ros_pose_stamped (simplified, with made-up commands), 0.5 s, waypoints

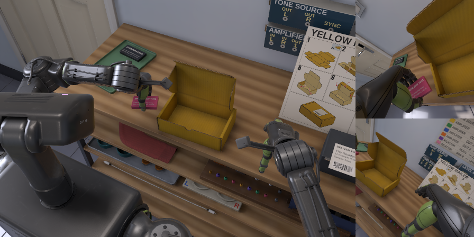R 424 -292 925, 13 22 -97, 96 22 18, 96, tips 15 -12 123, 21 106 124, 4 106 125, -13 107 122, -28 103 103. L 459 109 886, -1 4 -100, -93 -37 0, 41, tips 14 -18 124, 22 -74 125, 5 -74 125, -12 -74 122, -28 -71 109. Base. Camera -146 -391 1704, 55 35 -76, 48 -88 -6
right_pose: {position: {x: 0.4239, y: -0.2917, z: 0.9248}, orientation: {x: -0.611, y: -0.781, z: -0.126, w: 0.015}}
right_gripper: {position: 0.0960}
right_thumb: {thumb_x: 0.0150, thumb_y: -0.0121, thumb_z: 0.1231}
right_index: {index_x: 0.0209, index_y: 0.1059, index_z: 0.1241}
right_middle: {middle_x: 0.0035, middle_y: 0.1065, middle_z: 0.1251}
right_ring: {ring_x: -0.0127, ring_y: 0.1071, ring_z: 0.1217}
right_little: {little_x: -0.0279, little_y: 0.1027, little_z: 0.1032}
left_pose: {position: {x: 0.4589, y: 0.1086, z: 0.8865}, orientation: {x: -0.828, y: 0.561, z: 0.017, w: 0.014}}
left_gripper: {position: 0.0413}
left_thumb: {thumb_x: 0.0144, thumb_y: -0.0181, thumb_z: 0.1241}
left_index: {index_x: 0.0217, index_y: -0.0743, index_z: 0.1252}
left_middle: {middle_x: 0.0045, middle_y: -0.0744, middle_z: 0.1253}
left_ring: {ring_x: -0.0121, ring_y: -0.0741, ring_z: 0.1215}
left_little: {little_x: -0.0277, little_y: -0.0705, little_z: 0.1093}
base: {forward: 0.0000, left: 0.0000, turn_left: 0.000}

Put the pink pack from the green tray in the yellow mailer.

right_pose: {position: {x: 0.4239, y: -0.2920, z: 0.9251}, orientation: {x: -0.611, y: -0.781, z: -0.127, w: 0.015}}
right_thumb: {thumb_x: 0.0149, thumb_y: -0.0121, thumb_z: 0.1232}
right_index: {index_x: 0.0209, index_y: 0.1060, index_z: 0.1242}
right_little: {little_x: -0.0284, little_y: 0.1046, little_z: 0.1019}
left_pose: {position: {x: 0.4483, y: -0.0098, z: 0.8805}, orientation: {x: -0.847, y: 0.531, z: 0.024, w: 0.011}}
left_gripper: {position: 0.0268}
left_thumb: {thumb_x: 0.0162, thumb_y: -0.0455, thumb_z: 0.1177}
left_index: {index_x: 0.0207, index_y: -0.0583, index_z: 0.1222}
left_middle: {middle_x: 0.0045, middle_y: -0.0644, middle_z: 0.1223}
left_ring: {ring_x: -0.0120, ring_y: -0.0706, ring_z: 0.1211}
left_little: {little_x: -0.0277, little_y: -0.0704, little_z: 0.1093}
base: {forward: 0.0000, left: -0.0001, turn_left: 0.000}
